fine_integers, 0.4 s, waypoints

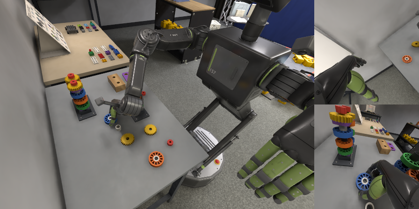R 584 -157 15, 38 -13 -91, -33 -94 0, 36, tips 15 11 124, 15 79 125, 7 43 66, -10 40 60, -20 38 54. L 417 326 309, 0 0 -100, -100 0 0, 96, tips 15 12 123, 21 -106 124, 4 -106 125, -13 -107 122, -28 -104 102. Base. Camera 669 310 565, -42 -57 -71, -84 53 7
58409,-15702,1549,29684,-5051,6303,3557,1491,1072,12427,1529,7937,12533,660,4323,6641,-969,3983,5954,-2031,3822,5416,41721,32644,30883,22172,-22189,-7,9600,1506,1199,12309,2109,-10565,12424,399,-10619,12530,-1253,-10690,12154,-2813,-10437,10222,0,0,0

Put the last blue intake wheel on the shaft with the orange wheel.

54590,-15680,16013,29427,-5803,6287,2123,1509,1970,12354,1600,7074,12446,657,4322,6617,-1032,3951,5967,-1953,3811,5426,41735,32645,30878,22173,-22192,-9,9600,1506,1198,12309,2109,-10565,12424,399,-10619,12530,-1253,-10690,12154,-2813,-10437,10222,-11,-18,-1
